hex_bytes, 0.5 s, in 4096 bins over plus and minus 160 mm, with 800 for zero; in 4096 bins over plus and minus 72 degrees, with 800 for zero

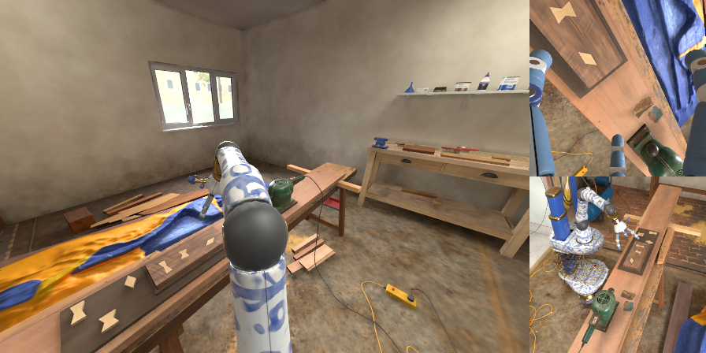R -203 362 600, -37 86 34, 27 -25 93, 142, tips 0 -82 147, 72 41 146, -71 41 146. Base. Head -49 23. Camera 685, 0 39 92, 100 0 0

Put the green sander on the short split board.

7FA7FF8008008008000008008008008008008008008008007DC35C800800800
